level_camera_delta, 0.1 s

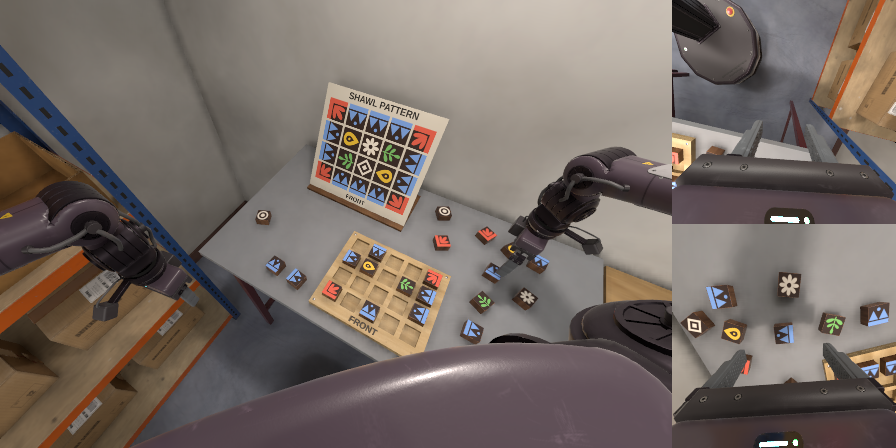R 441 602 336, 0 100 0, -66 0 -75, 110. L -341 573 222, 0 100 0, -94 0 34, 60. Base. Camera 1517, 0 81 58, 100 0 0

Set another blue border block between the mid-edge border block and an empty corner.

R500526499501500499460 L500500500
